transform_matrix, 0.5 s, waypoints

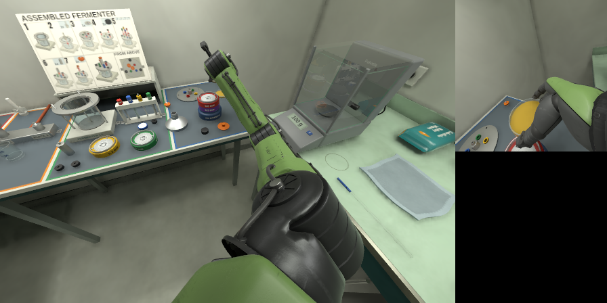R 596 -588 202, 72 -19 -66, -25 -97 1, 57, tips 15 -2 125, 15 95 126, 6 45 63, -10 42 56. Base. Camera 100 -60 517, 43 -50 -75, -76 -65 0
matrix: 0.647 -0.248 0.722 0.596 -0.154 -0.969 -0.194 -0.588 0.747 0.014 -0.665 0.202; gripper: 0.057; thumb: 0.015 -0.002 0.125; index: 0.015 0.095 0.126; middle: 0.006 0.045 0.063; ring: -0.010 0.042 0.056
base: 0.000 0.000 0.000

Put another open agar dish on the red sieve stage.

matrix: 0.665 -0.104 0.739 0.635 -0.058 -0.994 -0.087 -0.547 0.744 0.015 -0.668 0.190; gripper: 0.042; thumb: 0.016 0.009 0.126; index: 0.015 0.084 0.127
